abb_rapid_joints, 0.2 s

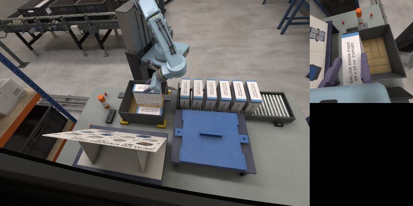R joints 79 35 37 107 -98 106 -69, 209 -444 265, -74 -28 -61, -37 93 2, 48. Torso joints 533. Base. Camera 569 -849 813, -38 46 -80, 85 51 -12
MoveAbsJ [79.3,35.1,36.5,106.9,-98.3,106.2,-68.8], vmax, fine, tool0;
g_MoveTo 48.0;
Set_torso [532.9];
Set_base [0.0,0.0,0.0];

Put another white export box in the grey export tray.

MoveAbsJ [79.2,35.4,36.4,106.7,-98.2,106.5,-68.6], vmax, fine, tool0;
g_MoveTo 38.6;
